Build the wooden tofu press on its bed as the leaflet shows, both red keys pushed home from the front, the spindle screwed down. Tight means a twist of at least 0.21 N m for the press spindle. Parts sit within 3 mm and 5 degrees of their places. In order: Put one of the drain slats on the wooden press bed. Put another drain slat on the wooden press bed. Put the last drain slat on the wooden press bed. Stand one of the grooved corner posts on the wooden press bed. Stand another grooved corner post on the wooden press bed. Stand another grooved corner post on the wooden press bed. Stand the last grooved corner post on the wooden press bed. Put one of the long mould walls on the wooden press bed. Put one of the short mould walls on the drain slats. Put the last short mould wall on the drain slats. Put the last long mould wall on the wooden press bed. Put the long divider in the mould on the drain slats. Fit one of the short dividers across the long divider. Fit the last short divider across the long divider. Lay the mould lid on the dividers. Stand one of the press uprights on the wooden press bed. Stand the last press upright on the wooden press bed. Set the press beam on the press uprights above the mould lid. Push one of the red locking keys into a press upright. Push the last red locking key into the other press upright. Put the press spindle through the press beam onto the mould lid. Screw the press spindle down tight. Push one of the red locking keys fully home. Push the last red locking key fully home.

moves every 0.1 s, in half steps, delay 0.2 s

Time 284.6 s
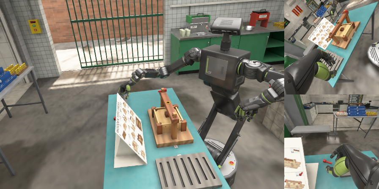C529 R453676560484581444404500526017t515524624i515569625m506543574r490540566l479539560e536661631 L617642436499600500592501462019t515470625i524436626m506436625r490459566l478461559e703616453

R446576468
R452568473
R466560481
R481550488
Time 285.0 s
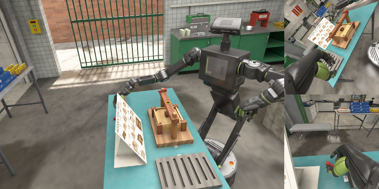C529 R441693552486582444403501526017t515524624i515569625m506543574r490540566l479539560e533662616 L617642436499600500592501462019t515470625i524436626m506436625r490459566l478461559e703616453

R490536496
R497522500
hold
hold
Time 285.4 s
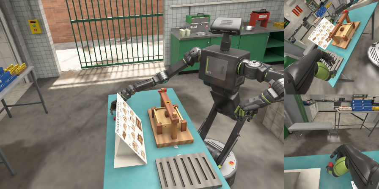C529 R434706548486582444403501526017t515524624i515569625m506543574r490540566l479539560e532660606 L617642436499600500592501462019t515470625i524436626m506436625r490459566l478461559e703616453

hold
hold
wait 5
R500520500500502500500
R496540499t500504500i500495500
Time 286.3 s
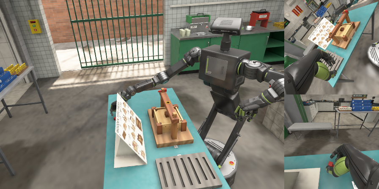C529 R434707548485582444404500526017t515524624i515569625m506543574r490540566l479539560e532661605 L617642436499600500592501462019t515470625i524436626m506436625r490459566l478461559e703616453

R499538499
R501524501t500504500i500495500
R502512504t500504500i500495500
Ri500495500
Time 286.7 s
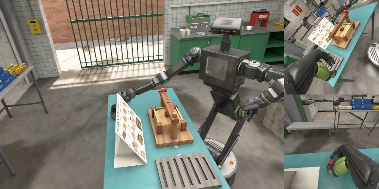C529 R433714547485582444404500527013t515527624i515566626m506543574r490540566l479539560e532660600 L617642436499600500592501462019t515470625i524436626m506436625r490459566l478461559e703616453

R501498501t500503500i500495500
Rt500504500i501494500
Rt500502499i500496499
Rt500508498i501492497m500500498r500500498l500501498
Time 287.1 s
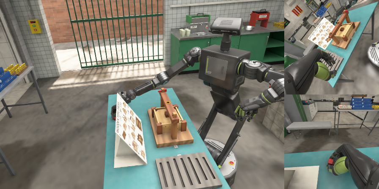C529 R433715547485582444404500527007t515530624i515561626m506543574r490540566l479539560e532659599 L617642436499600500592501462019t515470625i524436626m506436625r490459566l478461559e703616453

R503496503t501513496i502487495m500500497r500500497l501500497
R503476503t501514496
R503450505t501515496i502487496m500500497r500500497l501500497
R506428505m500500497r500500497
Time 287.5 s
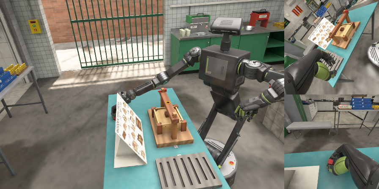C529 R433715547485582445404500527006t515531624i516559625m506544573r490540565l479539558e532659599 L617642436499600500592501462019t515470625i524436626m506436625r490459566l478461559e703616453

R510420506i502487495m500500497l500500497
R512420508t502514496m500500497r500500497l500500498e494494537
R512430508e493490532
R509450505500500500500m500500497r500501497l500501498
